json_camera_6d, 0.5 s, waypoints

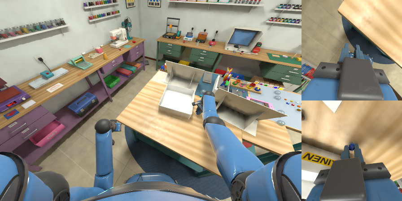R 441 110 933, 0 66 75, 26 73 -63, 19. L -234 195 713, 0 30 95, 100 0 0, 21. Base. Head 0 49. Camera 1630, 0 -66 -75
{"right": {"position": [0.441, 0.110, 0.933], "rotation": [0.964, -0.200, 0.174, 0.265, 0.726, -0.634], "gripper": 0.019}, "left": {"position": [-0.234, 0.195, 0.713], "rotation": [-0.001, -0.954, 0.299, 1.000, 0.000, 0.001], "gripper": 0.021}, "base": [0.000, 0.000, 0.000], "head": [-0.002, 0.849]}

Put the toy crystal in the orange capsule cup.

{"right": {"position": [0.441, 0.073, 0.890], "rotation": [0.964, -0.199, 0.174, 0.265, 0.726, -0.635], "gripper": 0.017}, "left": {"position": [-0.234, 0.195, 0.713], "rotation": [-0.001, -0.954, 0.299, 1.000, 0.000, 0.001], "gripper": 0.021}, "base": [0.000, 0.000, 0.000], "head": [-0.005, 0.849]}
